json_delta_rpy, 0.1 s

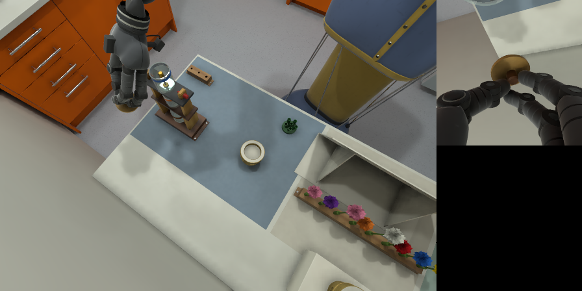R 893 -298 328, 59 -2 -81, 6 100 2, 0, tips 0 -10 176, 15 21 178, -15 3 176. Base. Camera 885 102 782, -18 -27 -94, -76 65 -4

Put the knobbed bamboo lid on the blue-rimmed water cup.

{"arm": {"position": {"x": -19.9, "y": -4.8, "z": 11.5}, "rotation": {"roll": 1.5, "pitch": 0.8, "yaw": -1.7}}}
